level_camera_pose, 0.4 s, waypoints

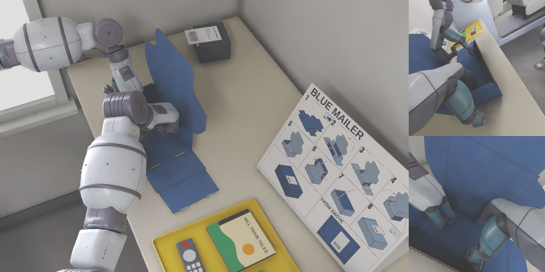R -133 1081 887, -12 99 8, 84 6 55, 54, tips 21 6 154, 21 107 154, 9 54 93. L -232 1114 1018, -3 100 7, -60 -7 79, 85, tips 21 -6 153, 30 -108 155, 6 -114 154. Base. Camera 1141, 0 77 63, 100 0 0
R467770472488599508584506555054t500500500i500500500m500500500 L442779505497600507440493579085t500500500i500500500m500500500 B500500500

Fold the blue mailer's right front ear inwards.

R467764467488599508584506555053t500501500 L441782505493599509440488579088t500499500i500496500m500498502
